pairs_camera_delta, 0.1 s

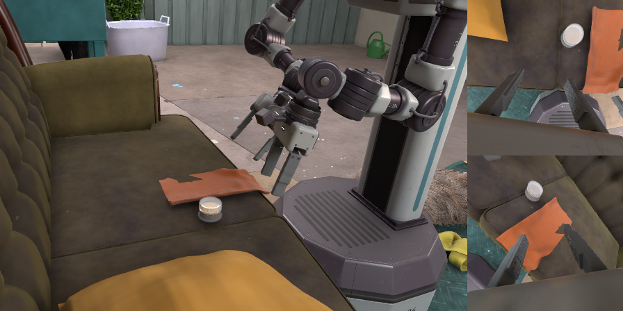R 29 -20 981, -64 74 -22, -73 -67 -15, 67. L 78 53 806, -35 88 33, -16 -40 90, 78. Camera 926, 7 -90 -44

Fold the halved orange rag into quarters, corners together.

R: position x=+37 y=+11 z=+23 rotation rx=+5.7 ry=-13.0 rz=+8.8 grip=+2 | L: position x=-11 y=-1 z=-15 rotation rx=-0.9 ry=+1.5 rz=+0.3 grip=+3
